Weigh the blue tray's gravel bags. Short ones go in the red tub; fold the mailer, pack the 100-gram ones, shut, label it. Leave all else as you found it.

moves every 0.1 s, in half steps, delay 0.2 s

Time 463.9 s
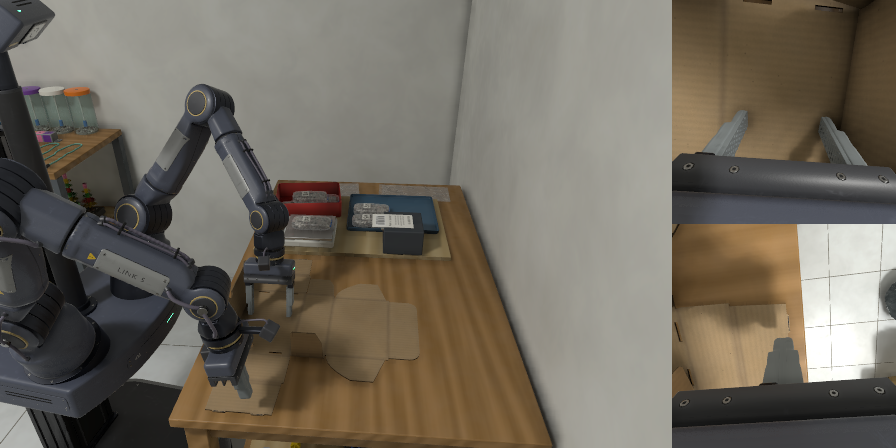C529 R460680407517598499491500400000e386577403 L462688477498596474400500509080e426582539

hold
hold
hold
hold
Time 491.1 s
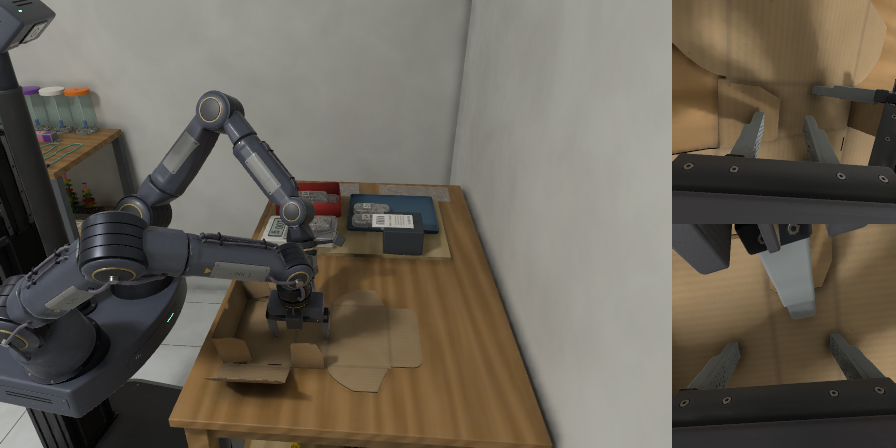C529 R481688459502596526600500492103e418599408 L488684473515585450496450413043e431586543

R418506500501498498500
R438522501500498500500 L499504502503500500500
R466526499 L500492516514502502500
R489522498500498500500 L501480533527504505496
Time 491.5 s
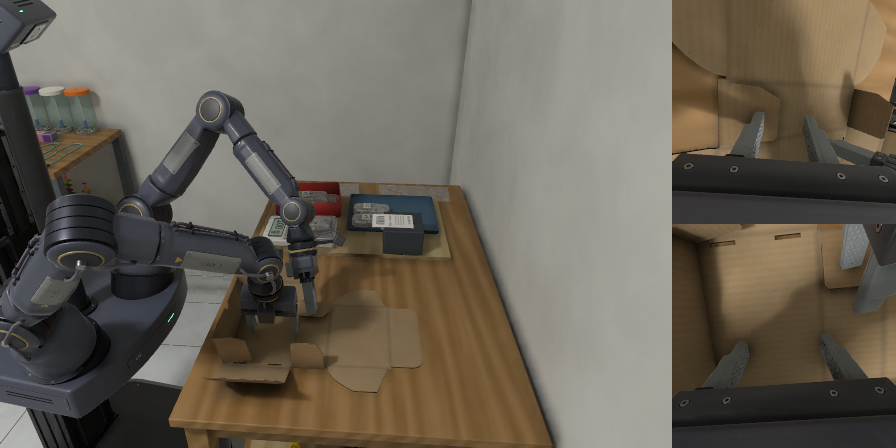C529 R466686460502596527600500494080e408591405 L488684473515585450496450413043e431586543

R496524499 L504480541533504508500
R496532499 L508490539536502510488
L514502536536502510500
R497534497 L516508536535502509484
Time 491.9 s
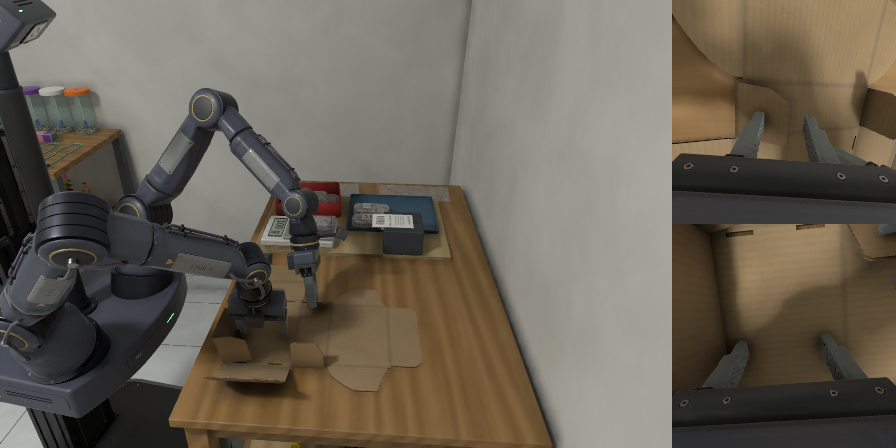C529 R462688460502596527600500494080e408590405 L488681479511593465495465406044e428583537

L516510536535502509500
L513508533533502511500
L507504519522502506500
hold
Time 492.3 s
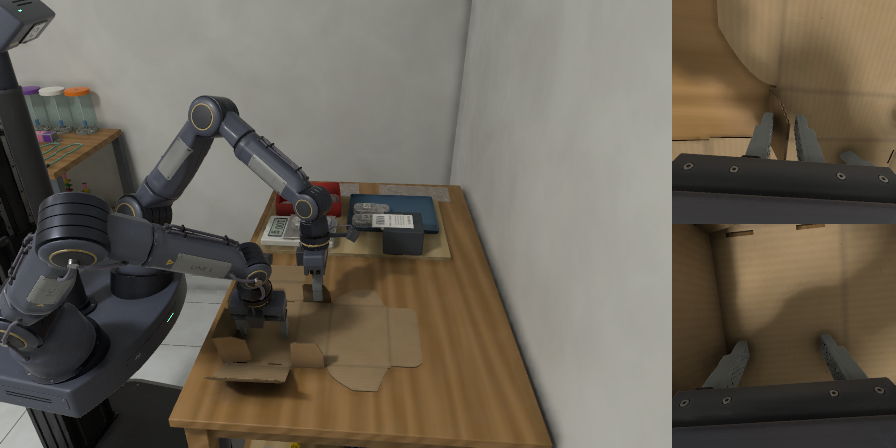C529 R462688460502596527600500494080e408590405 L492682487503599490495491401024e431585527

hold
hold
hold
L500500500500500500495
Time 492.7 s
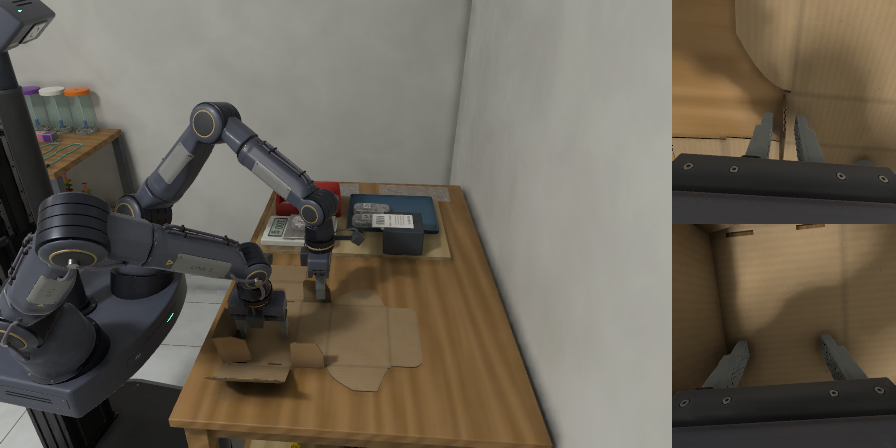C529 R462688460502596527600500494080e408590405 L492682489501600500495500400024e432587524

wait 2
L500498500
hold
L500498500500500500495
hold
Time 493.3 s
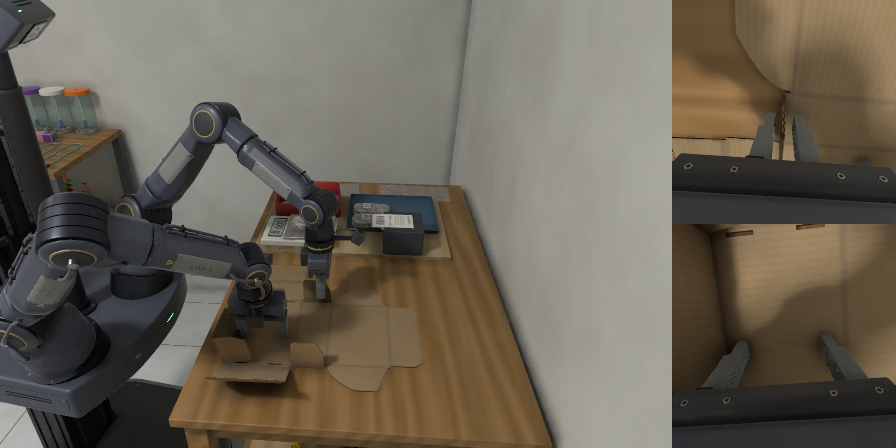C529 R462688460502596527600500494080e408590405 L493682489501600500495500400019e432587524

L500500500500500500496
hold
L500500500500500500497
hold
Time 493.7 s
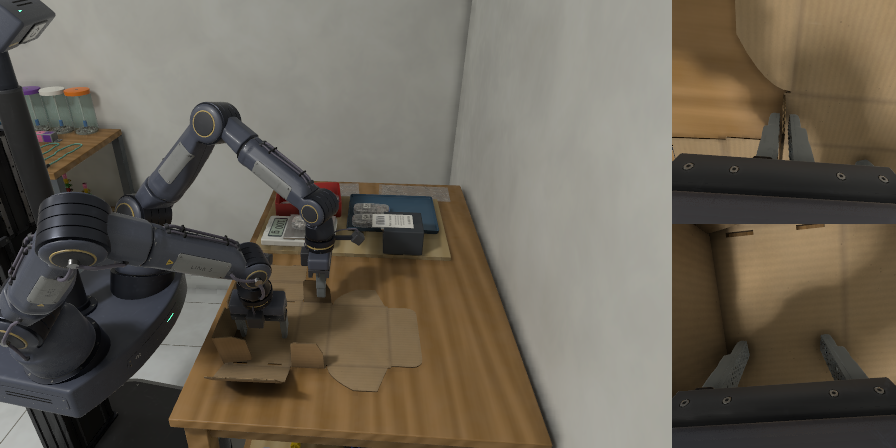C529 R462688460502596527600500494080e408590405 L493682489501600500495500400009e432587524

L498500499500500500497
hold
L498500499
L498500499500500500505
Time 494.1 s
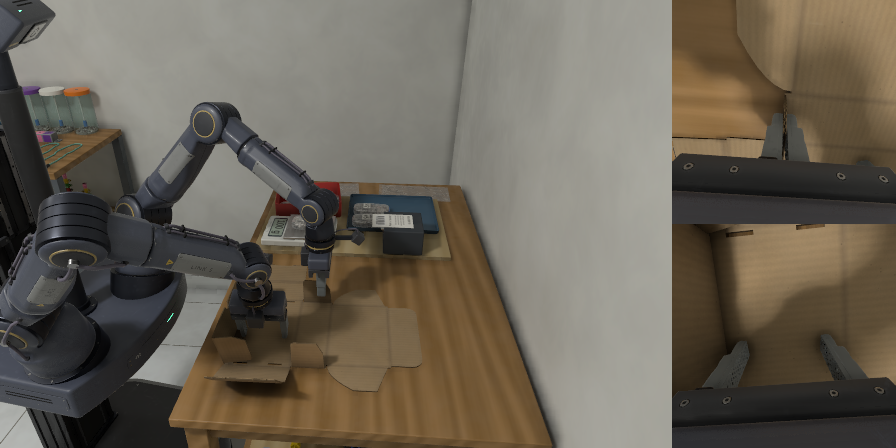C529 R462688460502596527600500494080e408590405 L493682489501600500495500400002e432587524

hold
hold
hold
hold
hold
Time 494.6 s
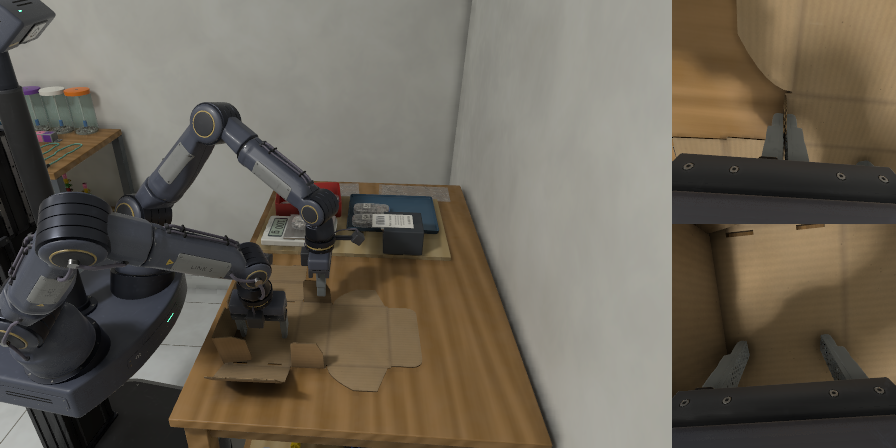C529 R462688460502596527600500494080e408590405 L493682489501600501495501400002e432587524

L489488501
L477478501
L463472502
L455470503499500504505
L448476502499500502500
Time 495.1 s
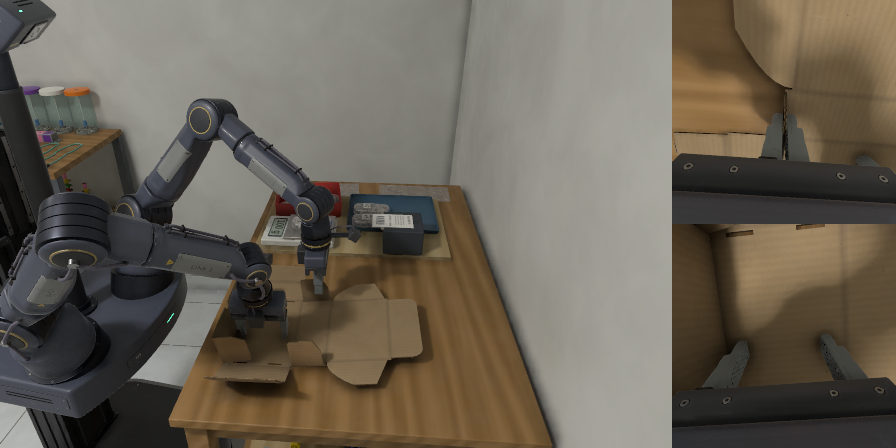C529 R462688460501596527600500495080e408590404 L490680490503600500495500400003e430585524

L443482501500502497500
L445492499501502493500
L448502499501502487500
L455510500502502480500
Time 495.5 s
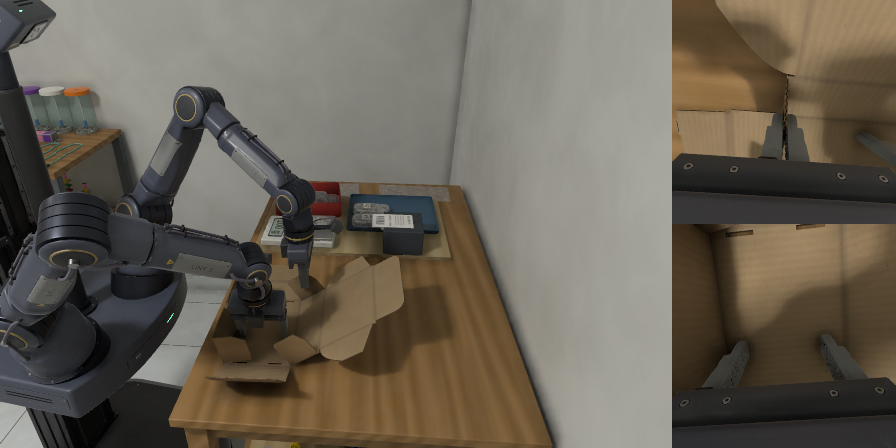C529 R461688460501596527600500496080e408590404 L481677491507600499496500400003e423579528

L460514500501504474500
L469516499500502470500
L473518500499502467500
L482518500499502467500
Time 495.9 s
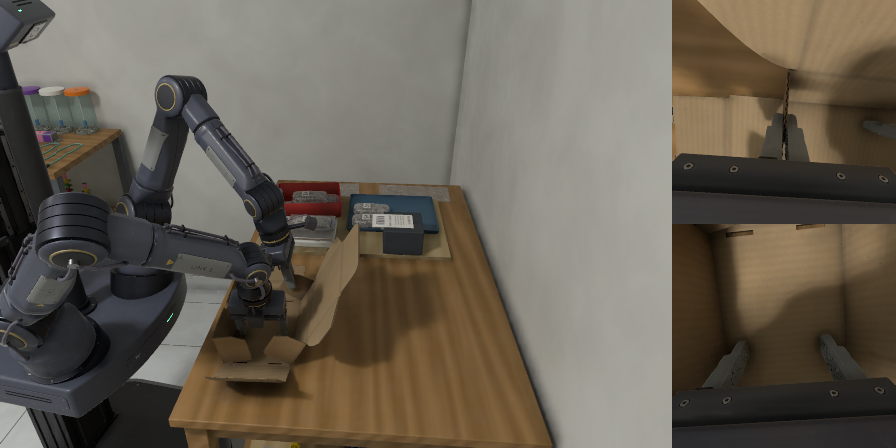C529 R461688460501596527600500496080e408590404 L474678491526597499496500400003e413574530

L487516499498502469500
L490514499498502475500
L494512498500502482500
L496512499499502486500e461506423
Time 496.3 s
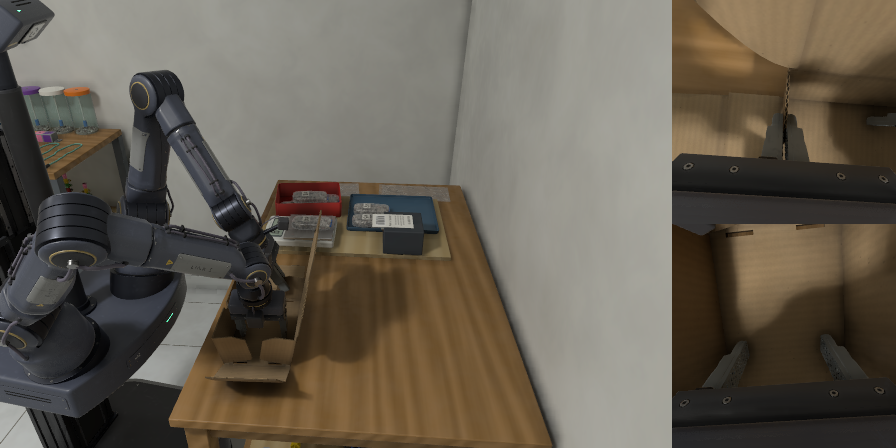C529 R461688460501596527600500496080e408591404 L471680491550586498496500400003e402570523

L497516497501502487500e443522377
L497510497501502487500e427538359
L500504497e449532407
Le487512475
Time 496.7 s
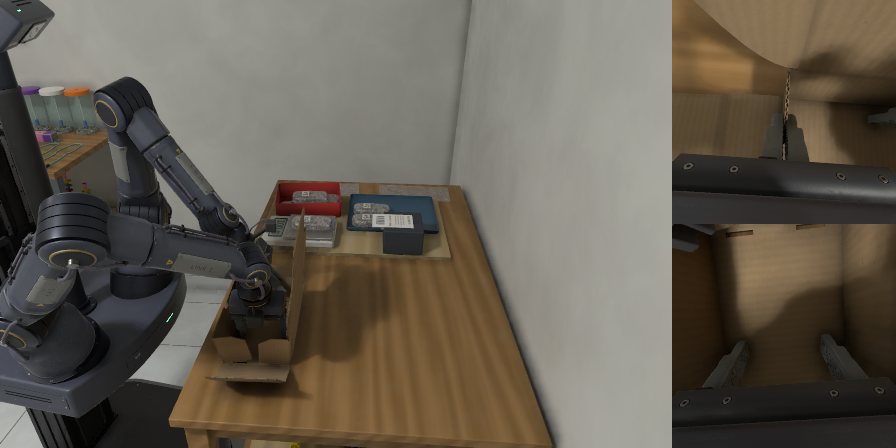C529 R461688460501596527600500496080e408591404 L470681491561579497495500400003e391571504

hold
hold
hold
R500494497
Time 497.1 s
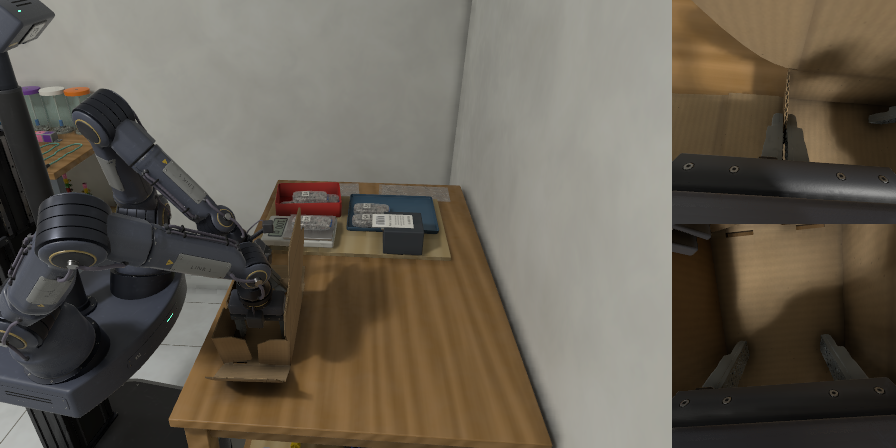C529 R461688460501596527600500496080e408591404 L470682491562578497495500400002e385575493

R500456497
R501420498
R500406494500506500492
R497420476500518503500 L497502500500500500500
R497436458503528505485 Le501502493
